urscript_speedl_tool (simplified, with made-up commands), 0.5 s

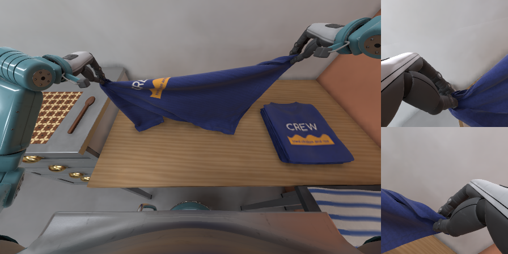R 348 215 438, 1 91 42, 0 -42 91, 1, tips 15 37 125, 21 52 126, 2 52 126. L -336 285 430, 0 91 42, 0 42 -91, 0, tips 15 -30 125, 21 -44 123, 5 -45 125. Base. Head 0 55. Camera 1360, 0 82 57, 100 0 0

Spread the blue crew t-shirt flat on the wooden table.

right: speedl(in_tool([0.000, 0.000, 0.000, 0.00, 0.00, 0.00]), a=5)
right: rq_move(255)
right: set_thumb([0.000, 0.000, 0.000])
right: set_index([0.000, 0.000, 0.000])
right: set_middle([0.000, 0.000, 0.000])
left: speedl(in_tool([0.000, 0.000, 0.000, 0.00, 0.00, 0.00]), a=5)
left: rq_move(255)
left: set_thumb([0.000, 0.000, 0.000])
left: set_index([0.000, 0.000, 0.000])
left: set_middle([0.000, 0.000, 0.000])
set_base([0.000, 0.000, 0.000])
set_head([0.00, 0.00])
